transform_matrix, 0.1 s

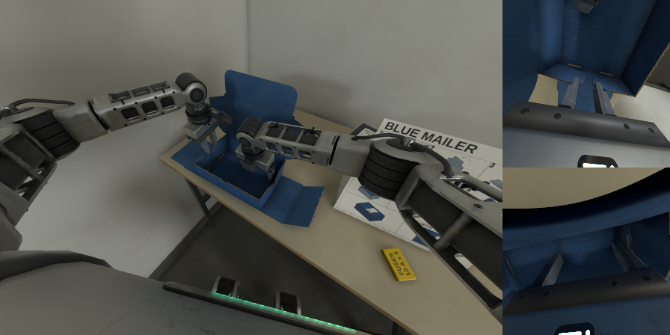R 473 67 816, 20 -7 -98, -33 -94 0, 93. L 494 238 883, 7 -2 -100, -94 34 -8, 28. Base. Head 12 52. Camera 109 13 1292, 61 13 -78, 20 -98 0
right matrix: 0.923 -0.332 0.197 0.473 -0.325 -0.943 -0.069 0.067 0.208 0.000 -0.978 0.816; gripper: 0.093
left matrix: -0.341 -0.937 0.074 0.494 -0.940 0.341 -0.017 0.238 -0.009 -0.076 -0.997 0.883; gripper: 0.028
base: 0.000 0.000 0.000
head: 0.205 0.901

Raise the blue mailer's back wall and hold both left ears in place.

right matrix: 0.922 -0.335 0.195 0.476 -0.328 -0.942 -0.069 0.067 0.207 0.000 -0.978 0.799
left matrix: -0.341 -0.939 0.036 0.490 -0.940 0.341 -0.015 0.240 0.002 -0.039 -0.999 0.860; gripper: 0.022
head: 0.206 0.898
